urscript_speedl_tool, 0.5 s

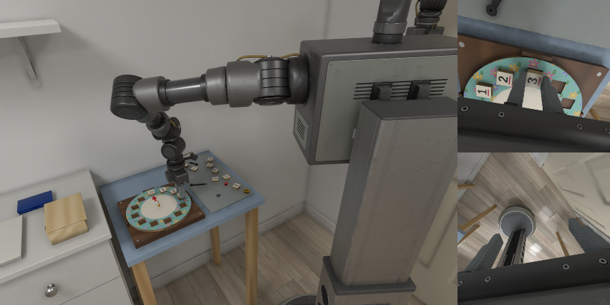R 701 268 1097, 0 100 0, 100 0 3, 110. L -222 702 895, 0 100 0, 52 0 -85, 25. Camera 755, -2 50 86, 100 4 0

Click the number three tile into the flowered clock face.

speedl(in_tool([0.000, 0.000, 0.000, 0.00, 0.00, 0.00]), a=5) # right
rq_move(0) # right
speedl(in_tool([-0.001, 0.000, 0.025, 0.00, 0.00, 0.00]), a=5) # left
rq_move(255) # left
